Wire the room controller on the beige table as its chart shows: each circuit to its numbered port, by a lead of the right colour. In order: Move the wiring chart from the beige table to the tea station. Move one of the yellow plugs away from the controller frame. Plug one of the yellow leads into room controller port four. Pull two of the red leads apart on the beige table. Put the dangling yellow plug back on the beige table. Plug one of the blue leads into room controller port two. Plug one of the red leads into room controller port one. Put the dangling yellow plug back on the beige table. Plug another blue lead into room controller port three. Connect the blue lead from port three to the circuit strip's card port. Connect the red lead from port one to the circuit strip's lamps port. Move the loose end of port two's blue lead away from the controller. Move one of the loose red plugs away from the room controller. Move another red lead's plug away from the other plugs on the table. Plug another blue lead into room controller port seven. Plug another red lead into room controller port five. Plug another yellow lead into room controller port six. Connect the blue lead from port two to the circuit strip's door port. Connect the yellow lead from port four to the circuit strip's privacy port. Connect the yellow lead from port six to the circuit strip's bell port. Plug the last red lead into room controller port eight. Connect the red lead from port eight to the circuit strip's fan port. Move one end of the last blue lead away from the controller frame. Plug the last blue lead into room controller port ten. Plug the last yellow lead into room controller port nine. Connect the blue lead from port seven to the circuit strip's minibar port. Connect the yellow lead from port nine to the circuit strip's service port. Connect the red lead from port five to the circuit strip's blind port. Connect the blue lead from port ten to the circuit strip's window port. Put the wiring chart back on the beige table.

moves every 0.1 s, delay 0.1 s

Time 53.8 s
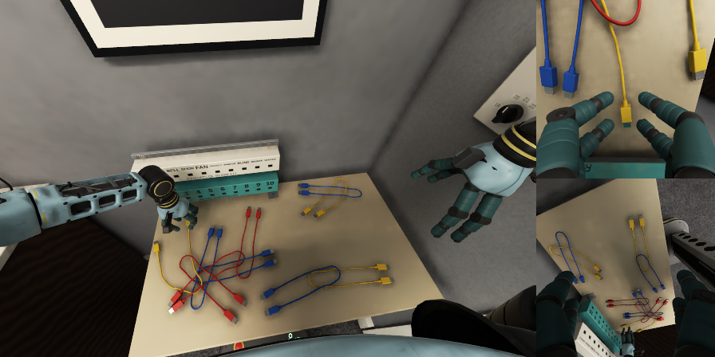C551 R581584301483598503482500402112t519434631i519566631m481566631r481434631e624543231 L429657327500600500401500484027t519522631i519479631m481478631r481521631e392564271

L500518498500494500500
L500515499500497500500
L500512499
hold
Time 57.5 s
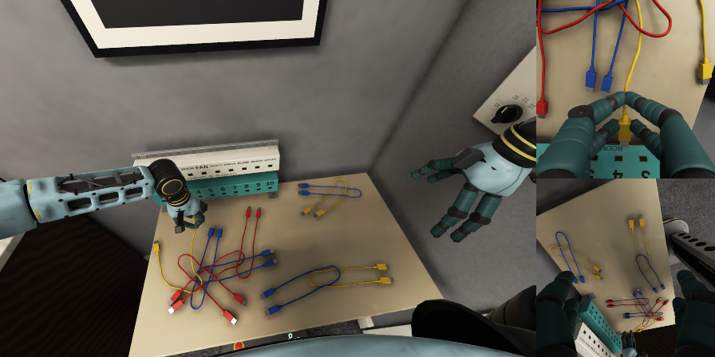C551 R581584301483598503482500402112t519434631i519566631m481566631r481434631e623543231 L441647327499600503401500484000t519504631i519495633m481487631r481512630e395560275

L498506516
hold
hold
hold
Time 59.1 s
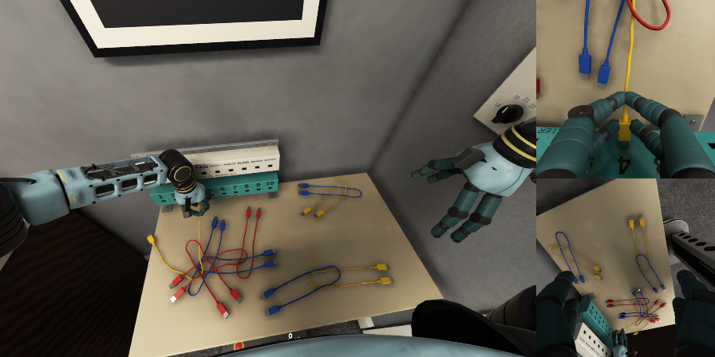C551 R581584301483598503482500402112t519434631i519566631m481566631r481434631e624543231 L441649337499600505402499482000t519504631i519495633m481487631r481512630e400562278

hold
hold
hold
hold
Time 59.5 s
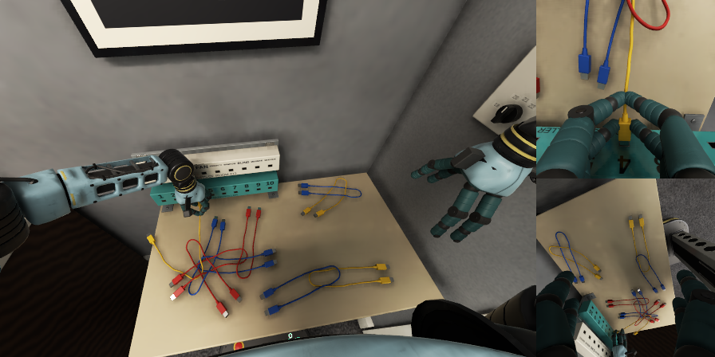C551 R581584301483598503482500402112t519434631i519566631m481566631r481434631e624543232 L441649337499600505402500482000t519504631i519495633m481487631r481512630e400562279

L498499504
L498499508
L497499511
L497499512
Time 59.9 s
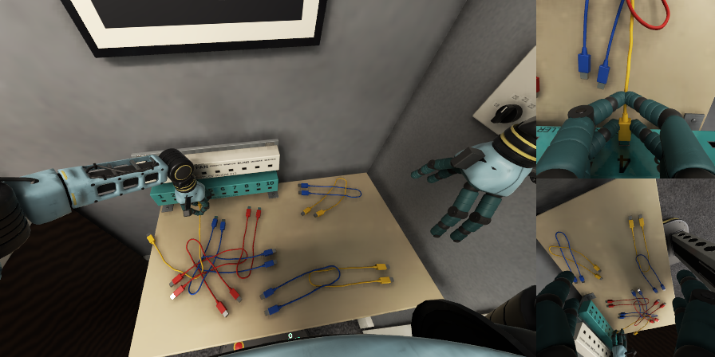C551 R581584301483598503482500402112t519434631i519566631m481566631r481434631e624543232 L441649338499600505402500482000t519504631i519495633m481487631r481512630e401562280

L497499512
L497500511
L498501504501500500500
L499501500
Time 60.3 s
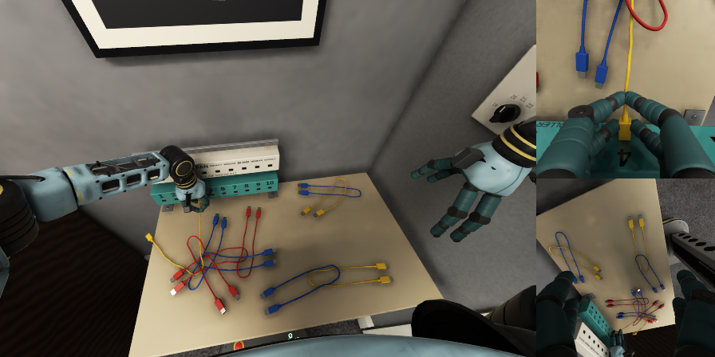C551 R581584301483598503482500402112t519434631i519566631m481566631r481434631e623543233 L440649341499600504402499482000t519504631i519495633m481487631r481512630e402563281

L499501499
hold
hold
hold
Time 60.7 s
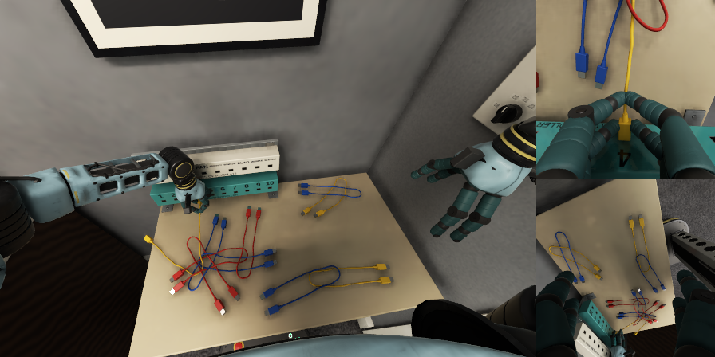C551 R581584301483598503482500402112t519434631i519566631m481566631r481434631e624543232 L440649339499600505402500482000t519504631i519495633m481487631r481512630e401562279

hold
hold
hold
hold
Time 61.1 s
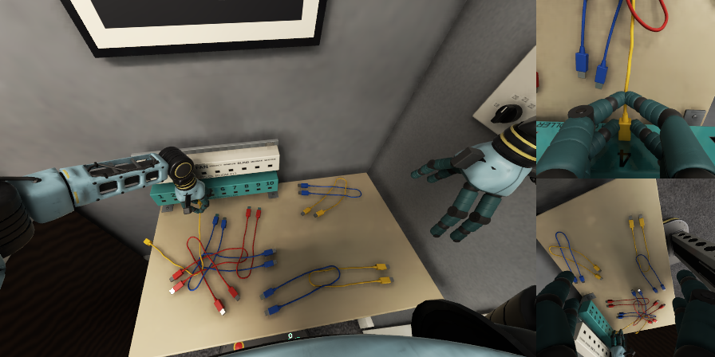C551 R581584301483598503482500402112t519434631i519566631m481566631r481434631e624543232 L440649339499600505402500482000t519504631i519495633m481487631r481512630e401562279

L499500499
hold
hold
hold
hold
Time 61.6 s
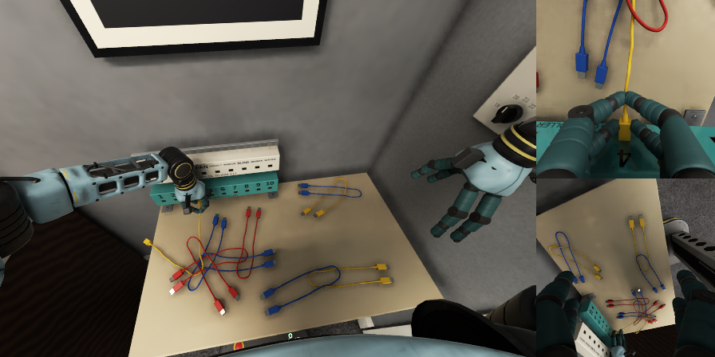C551 R581584301483598503482500402112t519434631i519566631m481566631r481434631e624543231 L440649339499600505402500482000t519504631i519495633m481487631r481512630e401562279

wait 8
Lt499476484i500537470m500536476r500465477
L499500500t499491493i500519486m500521489r500481490
Lt500510499i500493497m500500498r500502499
Lt500516500i500483499m500492500r500509501
Lt500517501i500482501m500491501r500510501
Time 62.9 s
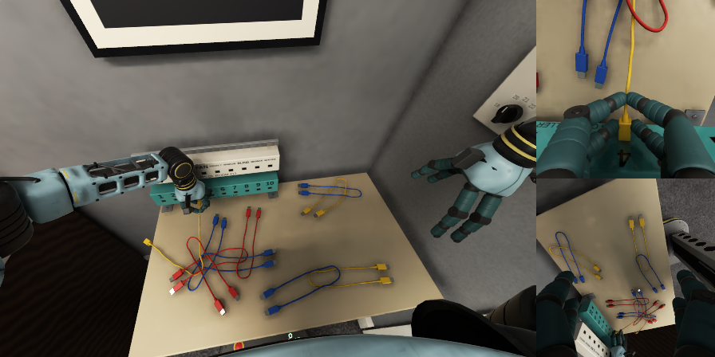C551 R581584301483598503482500402112t519434631i519566631m481566631r481434631e624543231 L440649339499600505402500482006t519513630i519490630m481484630r481515630e401562279

Lt500510501i500488501m500492501r500509501
L500499499t500503500m500497500r500504500
Li500499500r500501500
Lm500501500r500499500
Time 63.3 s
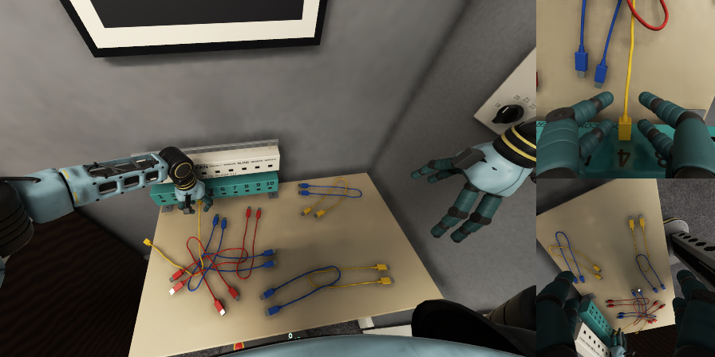C551 R581584301483598503482500402112t519434631i519566631m481566631r481434631e624543231 L440649339499600505402500482028t519522631i519478631m481478631r481522631e401562279

L499498499
L500497497
L500494494
L502488485
L503481472
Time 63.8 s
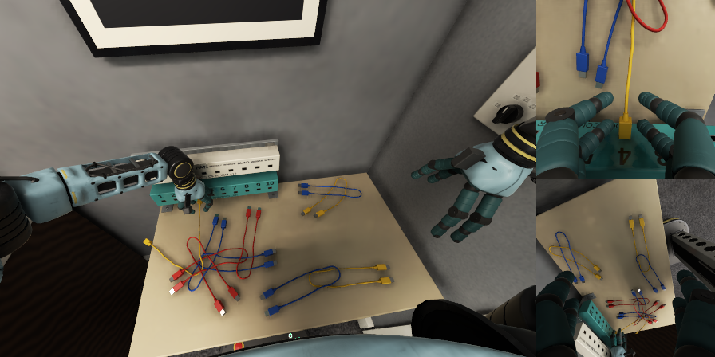C551 R581584301483598503482500402112t519434631i519566631m481566631r481434631e624543231 L440647338499600506402500482027t519522631i519478631m481478631r481522631e399561278

L507480460
L510484450498501499500
L514492445497501499500e483491485
L517500443496502499500
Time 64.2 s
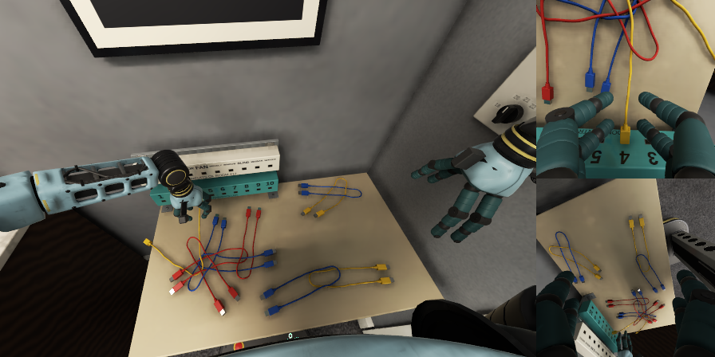C551 R581584301483598503482500402112t519434631i519566631m481566631r481434631e624543231 L443641325499600505401500483027t519522631i519478631m481478631r481522631e392557272

L518507445495502499500
L517513449495502499500
L512518461
L507520476
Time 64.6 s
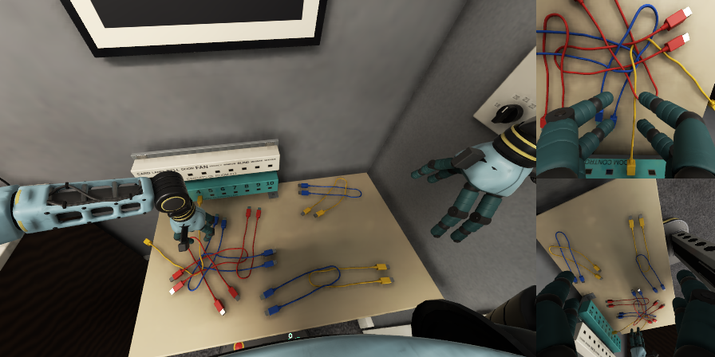C551 R581584301483598503482500402112t519434631i519566631m481566631r481434631e624543231 L449644307500600501401500485027t519522631i519478631m481478631r481522631e389559269

L503517489
L501511496499500500500
hold
hold
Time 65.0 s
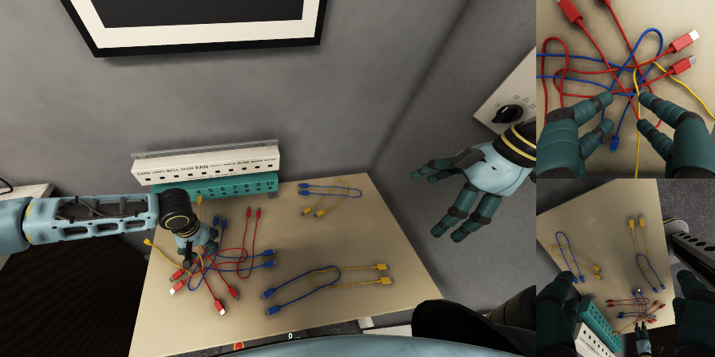C551 R581584301483598503482500402112t519434631i519566631m481566631r481434631e624543231 L450649303500600500401500485027t519522631i519478631m481478631r481522631e390561270

hold
B500501500
B500510500
B500524500
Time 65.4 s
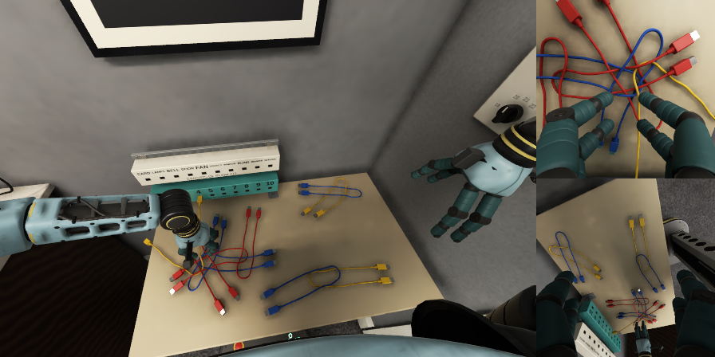C551 R581584301483598503482500402112t519434631i519566631m481566631r481434631e622543231 L450649303499600500401499485027t519522631i519478631m481478631r481522631e389561270

B501535500
B501536501
B500527501
hold
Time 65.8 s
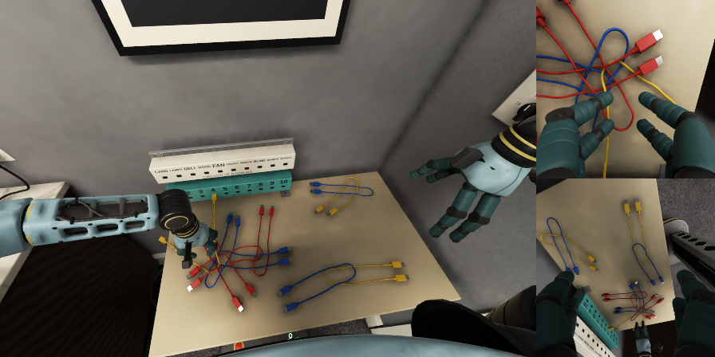C551 R581583301484599503482500402112t519434631i519566631m481566631r481434631e627543232 L451650303501600500401500485027t519522631i519478631m481478631r481522631e393561270

hold
hold
hold
hold
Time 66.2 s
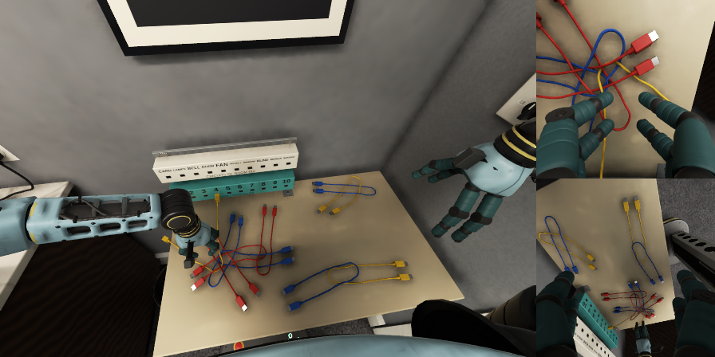C551 R580584301482598503482500402112t519434631i519566631m481566631r481434631e622543231 L450649303499600500401499485027t519522631i519478631m481478631r481522631e388561270

hold
hold
hold
hold
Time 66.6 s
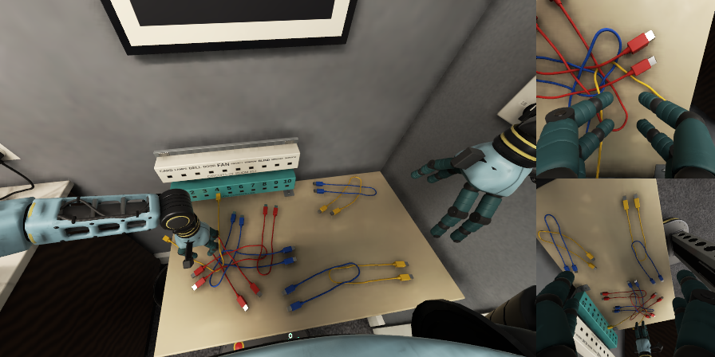C551 R581583301483599503482500402112t519434631i519566631m481566631r481434631e624543231 L451650303500600500401500485027t519522631i519478631m481478631r481522631e391561270

L501499499
hold
hold
R490505499500499499500t500503500i500496500m500496500r500504500 L501500495500503500500t500497500i500504500m500504500r500496500
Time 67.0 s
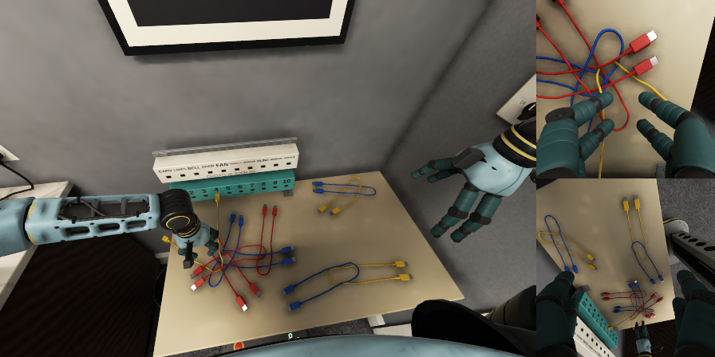C551 R581584301483598503482500402112t519434631i519566631m481566631r481434631e624543231 L450649303500600500401500485027t519522631i519478631m481478631r481522631e390561270

R480513501500498499500t500513500i500488500m500488500r500512500 L504500490500507500500t500497499i500506498m500506498r500494498
R467523504500496498500i500488500m500488500r500512500 L507501484500513500500t500488496i500518493m500518493r500482493
R457530506500496498500t500512500i500489500m500489500r500511500 L510501479500517500500t500497499i500506498m500506498r500494498
R450534508500495497500t500512500i500489500m500489500r500511500 L511502476500519500500t500491497i500513495m500513495r500487495
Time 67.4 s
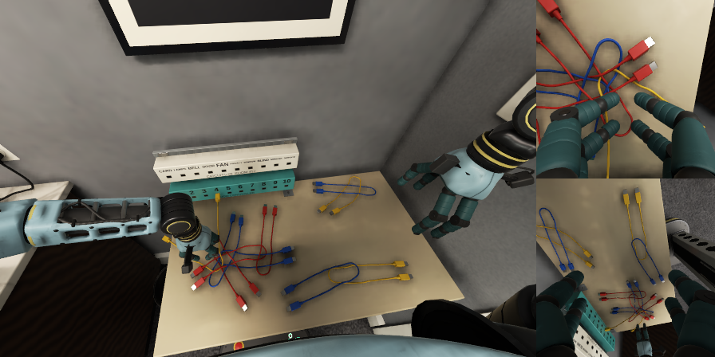C551 R572590302485599502485500401090t519448631i519554631m481554631r481446631e625544240 L452650299499600500400499498007t519514629i519490627m481490627r481510627e390561270

R447535509500495498500t500512500i500489500m500489500r500511500 L512502475500520499500t500504503i500492504m500492504r500508504
R447535508500494498500t500512500i500489500m500489500r500511500 L511502475499520499500
R446535505500494498500t500512500i500489500m500489500r500511500 L512501475499520500500
R446535502501495497500t500512500i500489500m500489500r500511500 L512501475500520500500
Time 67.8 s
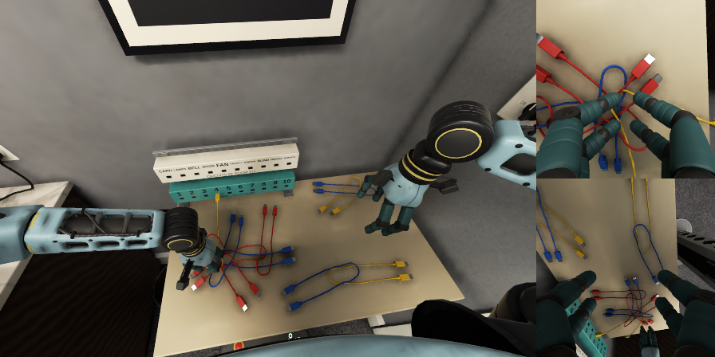C551 R554603305488599500492499400062t519463631i519541631m481541632r481459631e623552261 L457650290500600500402500522017t519517631i519484631m481484631r481516631e391562270

R446535499501495497500t500512500i500489500m500489500r500511500 L512502475500519500500
R446535499501495498500t500512500i500488500m500489500r500512500 L510505478500517499500m500499500
R446536501501494498500t500511500i500488500m500488500r500512500e461535552 L508508482499513500500r500501500e507502506
R446536503501494498500t500505500i500487500m500487500r500513500 L504510488499508500500
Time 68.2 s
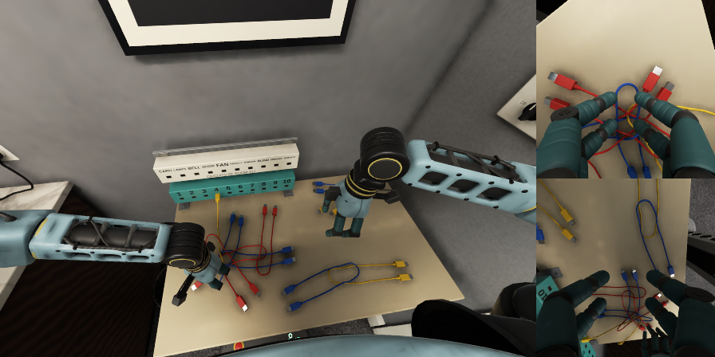C551 R536615306492600499498499400034t519478631i519528632m481529632r481472632e612566281 L460652283500600500409500541019t519518631i519483631m481482631r481518631e393563272

R446536504501494497500t500504500i500494500m500494500r500506500 L502510494500504500500
R446536504501495497500i500494500m500493500r500506500 L500507497
R446536504501495497500t500506499i500493498m500493498r500507498
R447536504502495498500t500501499i500498499m500498499r500502499 L500501499
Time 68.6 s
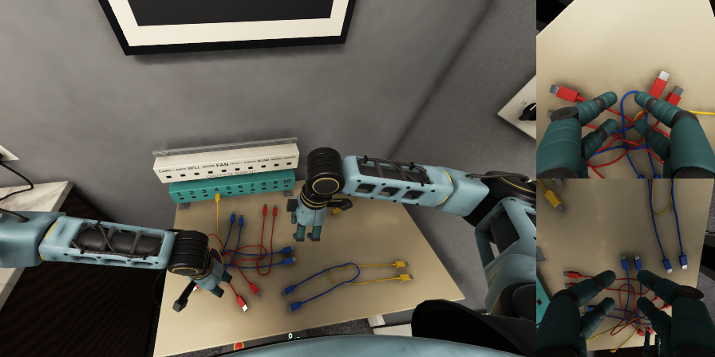C551 R517628308496600499505499400020t519483631i519519631m481519631r481481631e595576295 L461655281500600499410500544019t519518631i519483631m481482631r481518631e394564273

R447536504502494498500t500499500i500499500m500499500r500501500
R447536504502494498500
R448536505501495498500
R453537504501495498500
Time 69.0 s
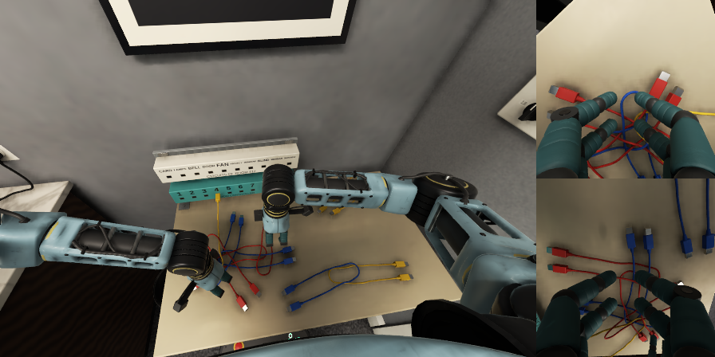C551 R499641309499600499511499401020t519482631i519518631m481518631r481482631e576584301 L461655281500600499410500544019t519518631i519483631m481482631r481518631e394564273

R460537503502496498500
R474533502502497499500
R487527501
R496517501
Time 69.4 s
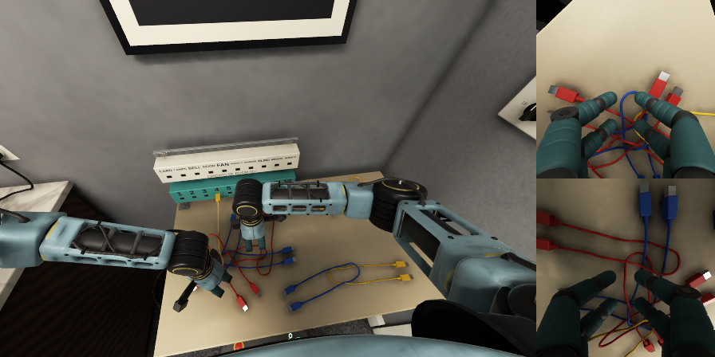C551 R489652310502600499515499401020t519482631i519518631m481518631r481482631e563589301 L461655281500600499410500544019t519518631i519483631m481482631r481518631e395564273

R500508500
hold
hold
hold
hold
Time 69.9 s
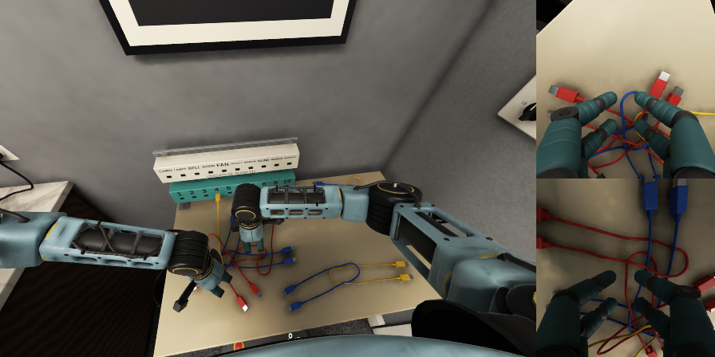C551 R488655311501600500515500401020t519482631i519518631m481518631r481482631e563589300 L461655281500600499410500544019t519518631i519483631m481482631r481518631e395564273

hold
R502499500 L501499499
hold
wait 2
R495507499 L502508496500498500500
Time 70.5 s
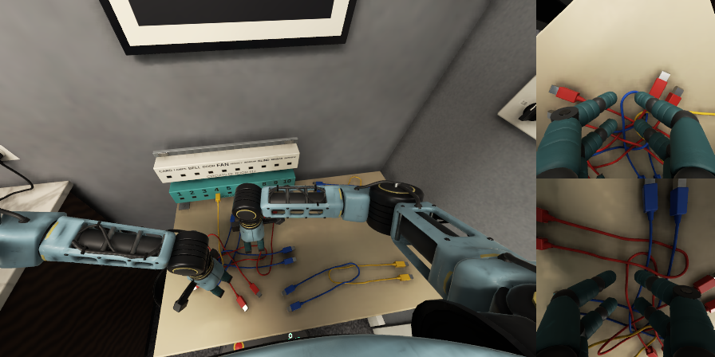C551 R489654311501600500515500401020t519482631i519518631m481518631r481482631e563589300 L461655281500600499410500544019t519518631i519483631m481482631r481518631e395564273

R491515499 L502516494500497500500
R490521499 L502521494500497500500
R493521499 L501520495
R497519499 L501518497
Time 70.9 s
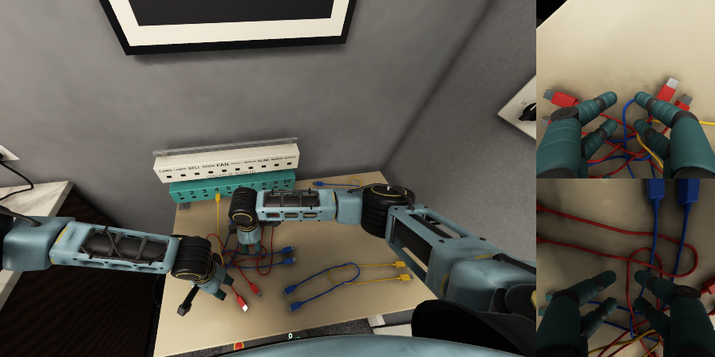C551 R486661311501600500515500401020t519482631i519518631m481518631r481482631e559592299 L462661280500600499409500542019t519518631i519483631m481482631r481518631e396568273

R500515499 L501515498
R501510499
hold
hold
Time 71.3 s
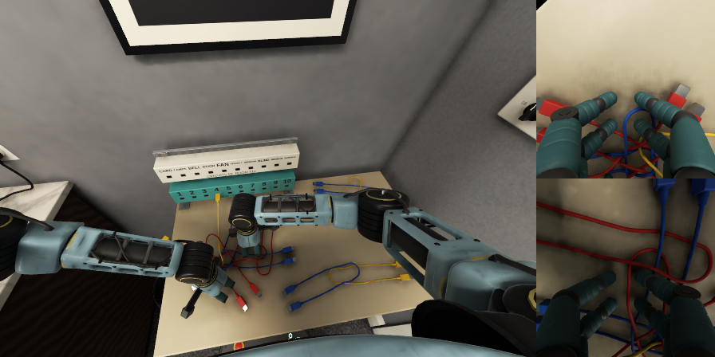C551 R485665311501600500515500401020t519482631i519518631m481518631r481482631e558593298 L462665279500600499409500542019t519518631i519483631m481482631r481518631e397570273

hold
Rt500505500i500495500m500495500r500505500 L500501500t500494500i500505500m500505500r500494500
R500501500 L500501500500499501500
Rt500505500i500494500m500494500r500505500 Lt500494500i500505500m500505500
Rt500505500i500494500m500494500r500505500 L500502499t500494500i500505500m500505500r500494500
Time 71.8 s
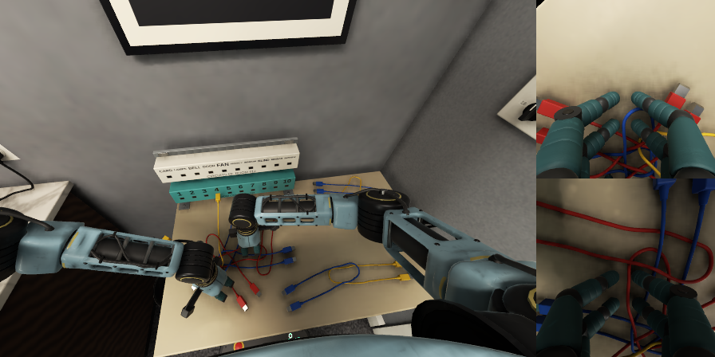C551 R485665311501600500515500401011t519487631i519513631m481514631r481486631e558593299 L462665280499600499409499541009t519512632i519487631m481486631r481513631e397571274

Rt500505500i500494500m500494500r500505500 Lt500494500i500505500m500505500r500494500
R501502500t500505500i500494500m500494500r500505500 Lt500494500i500505500m500505500r500494500
R501502500500501500500t500505500i500494500m500494500r500505500 Li500505500m500505500r500494500
Rt500506500i500494500m500494500r500505500 Lt500494500i500505500m500505500r500494500
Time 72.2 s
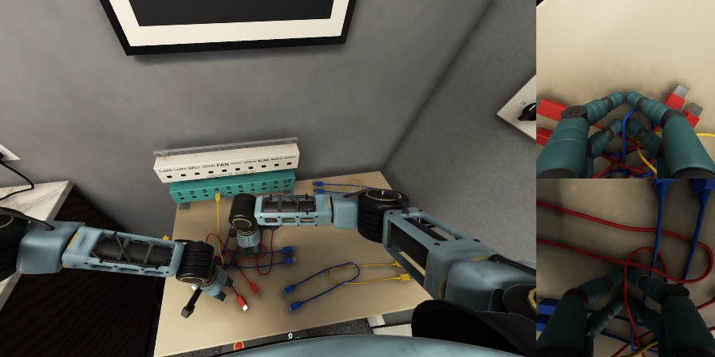C551 R485665311501600500515500401002t519491632i519508632m481509632r481491631e558593299 L461665280499600500409499541000t519506632i519492631m481492631r481507631e397571274

R501502500t500502499i500498499m500494499r500506499 Lt500494500i500506500m500505500r500494500
Rm500493499r500507499 L501502499t500494499i500507499m500506499r500494499
Rm500492499r500507499 Lm500507499
Rt500503499i500496499m500496499r500503499 Lt500486493i500519490m500518491r500482490
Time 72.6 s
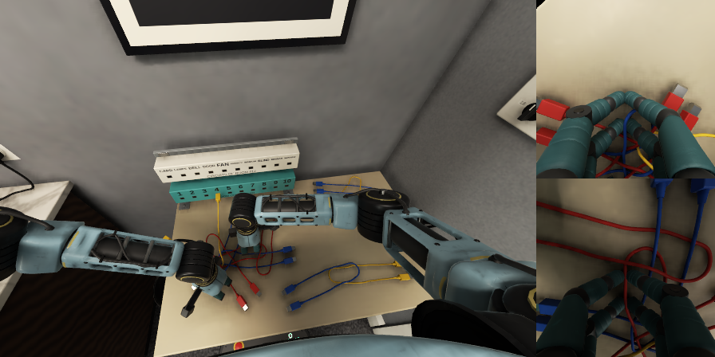C551 R485664311500600500515500401002t519491632i519509632m481507633r481492633e558593299 L461664280499600499409499541000t519505633i519493633m481493633r481506633e397570274

R501503500500500500500t500513494i500481491m500482490r500518490 Lt500476485i500532478m500531479r500468478
Rt500522488i500468479m500468478r500532478 Lt500469478i500541466m500540467r500459466
Rt500529481i500460468m500460467r500540468
Rm500462469r500538469
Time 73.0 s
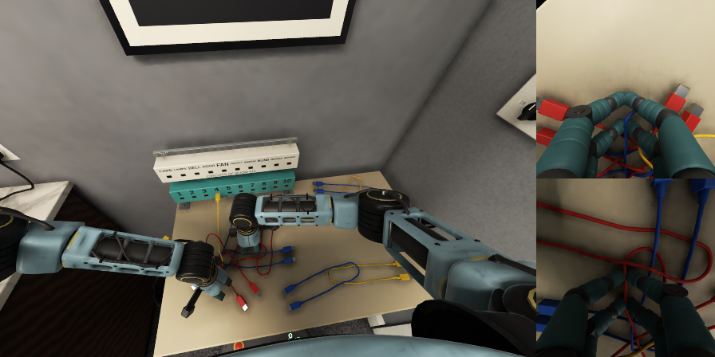C551 R485665311500600500515500401000t519492631i519507631m481505631r481495631e558593299 L462665280499600499409500541000t519503632i519494632m481495632r481505632e397570274

R501500500 L500501500t500471480
R501499500i500461469 L500499500
R502496500 L500496500500500500500
R502492499 L499492499500501500500
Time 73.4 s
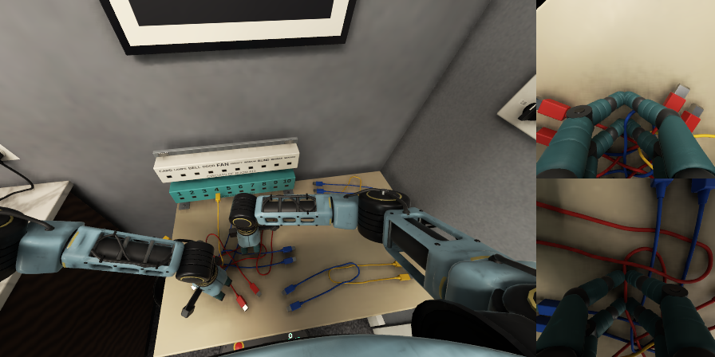C551 R485664311500600500515500401000t519492631i519507631m481505631r481495631e559593298 L462664280499600499409500541000t519503632i519494632m481495632r481504632e397570273

R503487498 L495488500500504500500
R504484498 L490487500500509500500
R505485498 L482489502500515500500
R504488498 L476492504500519500500
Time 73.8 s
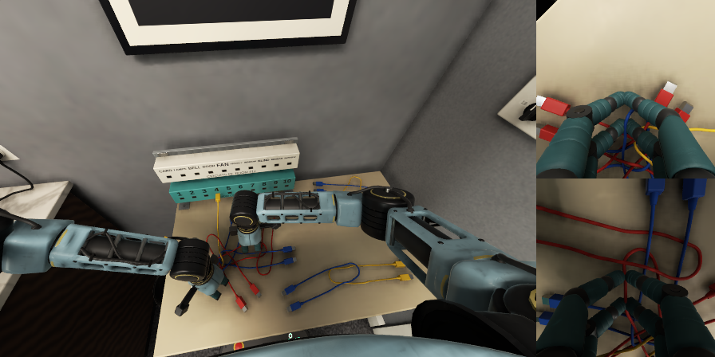C551 R486660311500600500515500401000t519492631i519507631m481505631r481495631e561592299 L458660280499600499413500549000t519503632i519494632m481495632r481504632e394566272

L476495504500519500500e482492483
L480498503500516500500
L488499501
hold
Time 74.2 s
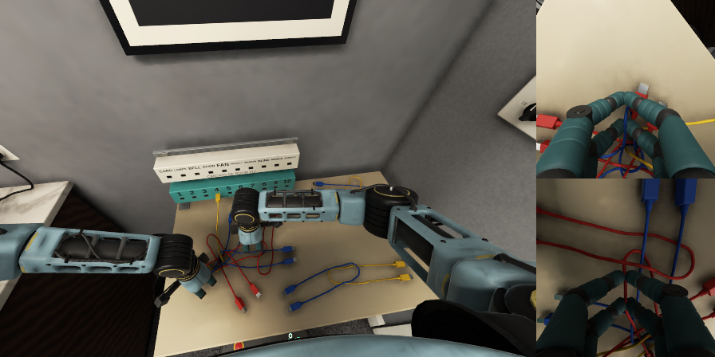C551 R487658310500600500515500401000t519492631i519507631m481505631r481495631e562591299 L451659282500600499424500565000t519503632i519494632m481495632r481504632e389564267

L499499500500501501500
hold
hold
hold
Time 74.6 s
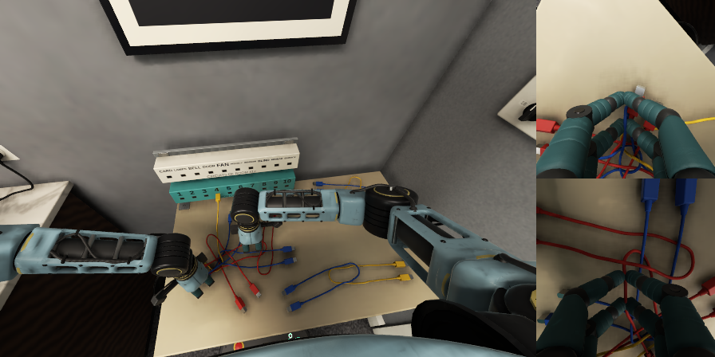C551 R487658310500600500515500401000t519492631i519507631m481505631r481495631e561591299 L451659282499600499425500566000t519503632i519494632m481495632r481504632e389564267

hold
hold
hold
hold
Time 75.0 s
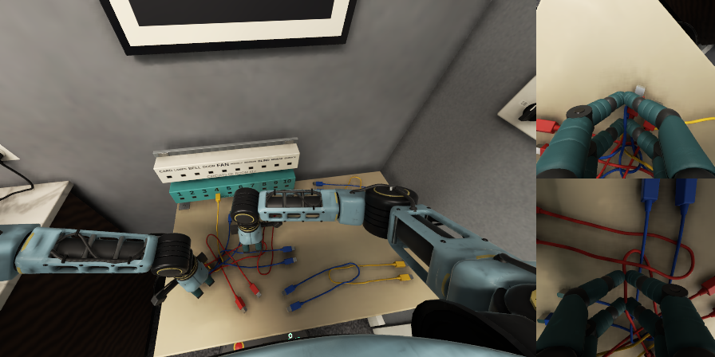C551 R487658310500600500515500401000t519492631i519507631m481505631r481495631e562591299 L451659282499600499425500566000t519503632i519494632m481495632r481504632e389564267

hold
hold
R502498499 L500500499500501500500
R508497500 L497499499500504500500
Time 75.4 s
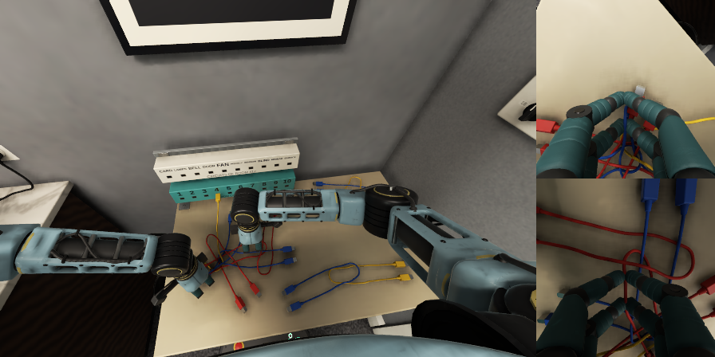C551 R487658310500600500515500401000t519492631i519507631m481505631r481495631e562591299 L451659282499600499425500566000t519503632i519494632m481495632r481504632e389564267

R517495500 L492498500501508500500e493500491
R529492500 L486496502501514500500e488501484
R539490501501499500500 L481496502501517500500
R547491502 L481496502500517500500
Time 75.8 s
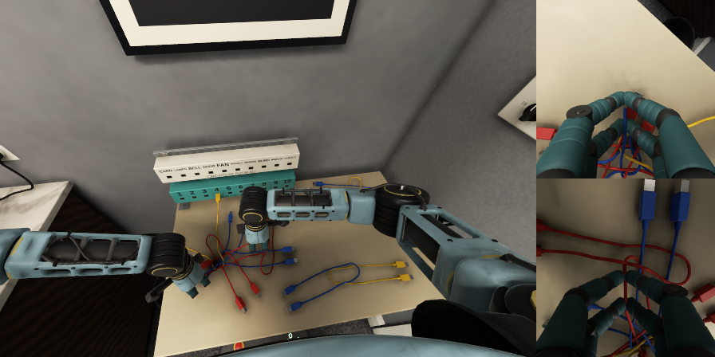C551 R495656311500600500515500401000t519492631i519507631m481505631r481495631e570590299 L447658282499600500434500576000t519503632i519494632m481495632r481504632e385563262

R551494504 L485496502500514500500e490495487
R553496505499500499500 L492498501500509500500e494498492
R554497505 Le497500496
R554498505t500528482
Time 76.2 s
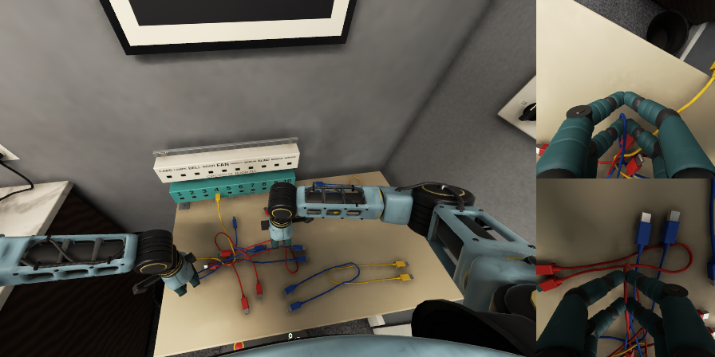C551 R513654312500600501515501401000t519492631i519507631m481505631r481495631e586585296 L443657283500600500445500583000t519503632i519494632m481495632r481504632e383562259

R554498505 L500499499
R554498505
R554497505
R546498504
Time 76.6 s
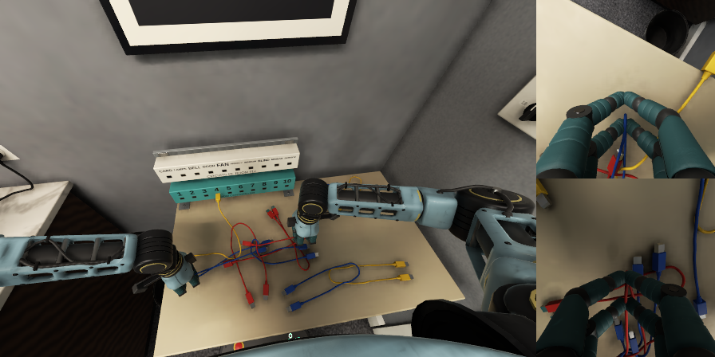C551 R531653314500600500515500401000t519494630i519505630m481505631r481495631e600579289 L443657283500600500445500584000t519503632i519494632m481495632r481504632e383562259

R536498503
R522499502
hold
hold
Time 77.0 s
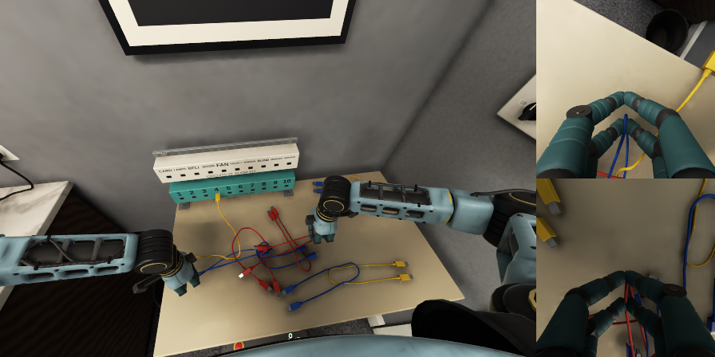C551 R539653315500600500515500401000t519494630i519505630m481505631r481495631e606576284 L443657283500600500445500584000t519503632i519494632m481495632r481504632e382562259

hold
hold
hold
hold
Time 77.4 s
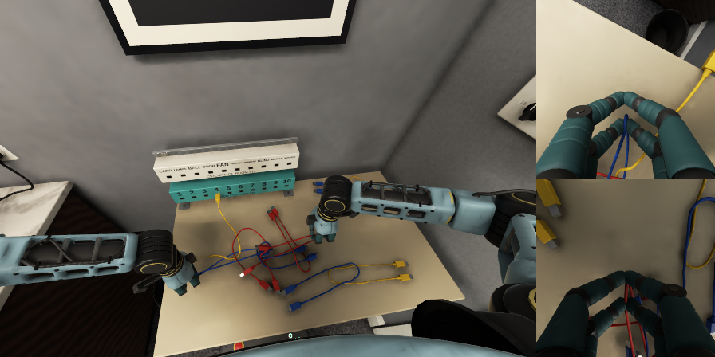C551 R540653315500600500515500401000t519494630i519505630m481505631r481495631e606576284 L443657283500600500445500584000t519503632i519494632m481495632r481504632e383562259

hold
hold
hold
hold
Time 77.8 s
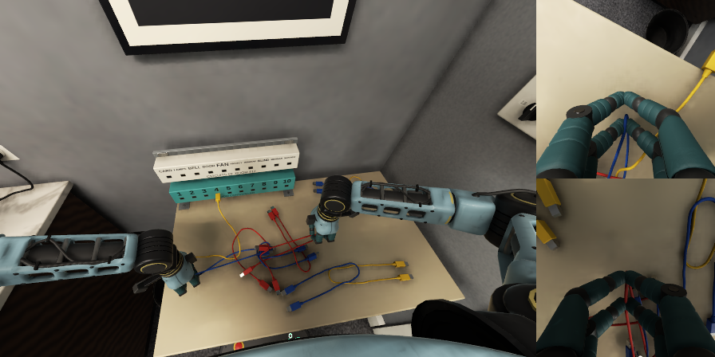C551 R540653315501600500515500401000t519494630i519505630m481505631r481495631e606576284 L443657283500600500445500584000t519503632i519494632m481495632r481504632e383562259

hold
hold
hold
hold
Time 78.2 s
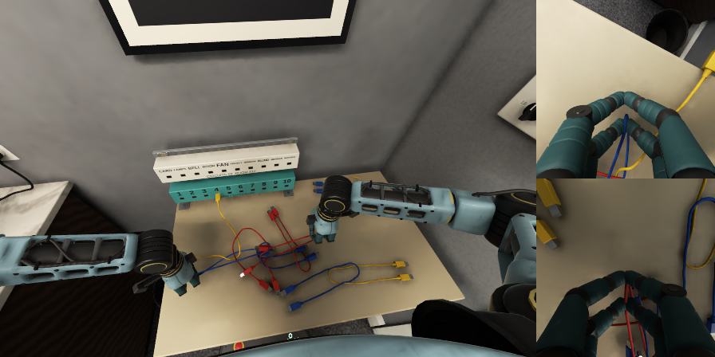C551 R540653315501600500515500401000t519494630i519505630m481505631r481495631e606576284 L443657283500600500445500584000t519503632i519494632m481495632r481504632e383562259

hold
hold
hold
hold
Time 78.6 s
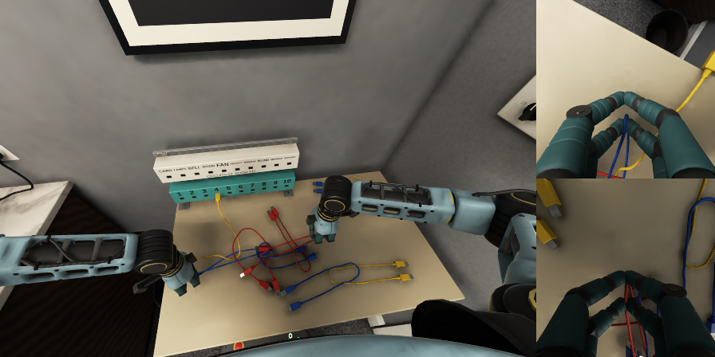C551 R540653315501600500515500401000t519494630i519505630m481505631r481495631e606576284 L443657283500600500445500584000t519503632i519494632m481495632r481504632e383562259

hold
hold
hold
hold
